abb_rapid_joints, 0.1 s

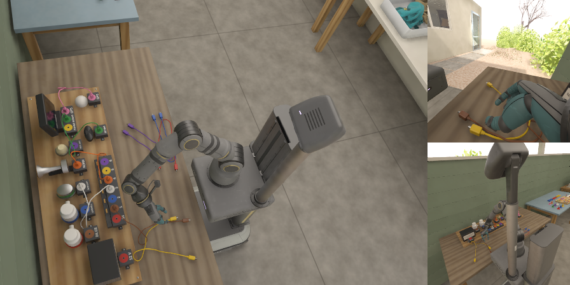R joints 17 41 20 104 31 70 -88, 354 120 97, -61 8 -79, 12 99 1, 16, tips 13 19 104, 13 59 105, 6 36 62. Torso joints 579. Base. Camera 539 504 1556, -29 -40 -87, -93 31 17
MoveAbsJ [17.4,40.7,20.3,103.9,31.4,69.9,-88.3], vmax, fine, tool0;
g_MoveTo 15.7;
Set_thumb [13.0,19.4,104.2];
Set_index [12.8,59.1,105.4];
Set_middle [5.6,36.1,62.4];
Set_torso [579.3];
Set_base [0.0,0.0,0.0];

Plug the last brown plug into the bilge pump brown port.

MoveAbsJ [15.4,48.7,19.3,103.6,31.7,69.9,-86.3], vmax, fine, tool0;
g_MoveTo 15.4;
Set_thumb [13.0,18.8,104.1];
Set_index [12.7,58.9,105.4];
Set_middle [5.6,36.1,62.3];
Set_base [0.0,-0.1,0.0];
